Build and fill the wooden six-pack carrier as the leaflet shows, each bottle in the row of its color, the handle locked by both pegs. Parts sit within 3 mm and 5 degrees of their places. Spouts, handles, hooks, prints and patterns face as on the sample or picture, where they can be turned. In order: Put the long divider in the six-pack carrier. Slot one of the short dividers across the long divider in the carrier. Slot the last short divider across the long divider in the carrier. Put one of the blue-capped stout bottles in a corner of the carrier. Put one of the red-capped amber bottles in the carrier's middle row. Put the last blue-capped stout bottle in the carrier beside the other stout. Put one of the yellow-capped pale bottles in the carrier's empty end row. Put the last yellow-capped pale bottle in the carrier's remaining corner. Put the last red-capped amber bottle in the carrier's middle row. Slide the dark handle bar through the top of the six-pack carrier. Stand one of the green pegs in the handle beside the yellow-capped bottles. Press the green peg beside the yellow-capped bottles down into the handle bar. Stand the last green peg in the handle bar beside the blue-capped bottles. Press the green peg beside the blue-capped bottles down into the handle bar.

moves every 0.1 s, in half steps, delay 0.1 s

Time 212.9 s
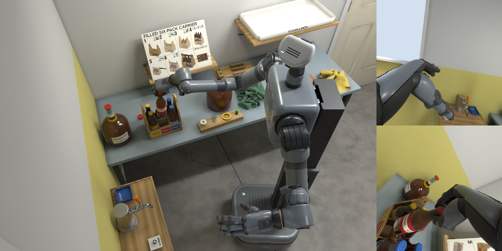C551 R445810554477593530403479491019t516528623i525564624m506563624r486543556e560802565 L528756354432556548571534561096t517513622i529394623m506393625r482393621e604811393

R499532498
R497538499501500497500
R498540501
R498538501499500498500
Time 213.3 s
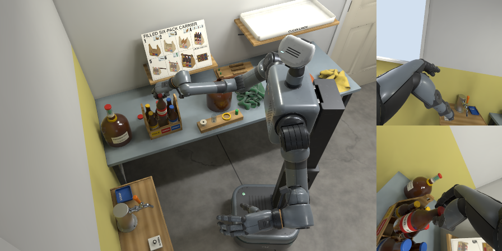C551 R445817554479593530402481491019t516528623i525564624m506563624r486543556e561803564 L528756354432556548571534561096t517513622i529394623m506393625r482393621e604811393

R500530500
R502522499
R502510499
hold
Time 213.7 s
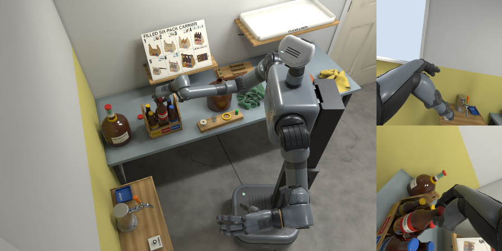C551 R444824555480593529402482492019t516528623i525564624m506563624r486543556e562804563 L528756354432556548571534561096t517513622i529394623m506393625r482393621e604811393

hold
hold
hold
R501498496
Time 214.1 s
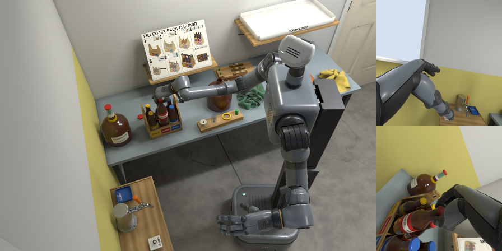C551 R444825555480593529402482492019t516528623i525564624m506564624r486543556e562804563 L528756354432556548571534561096t517513622i529394623m506393625r482393621e604811393

R498500494
R498504494
R498506494
R501510497
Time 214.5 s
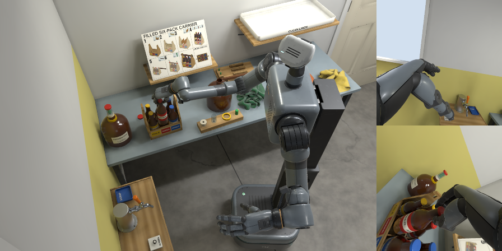C551 R444826554480593529402481492019t516528623i525564624m506563624r486543556e562804562 L528756354432556548571534561096t517513622i529394623m506393625r482393621e604811393

R502512499t504527490
R502512499
R500508500
hold
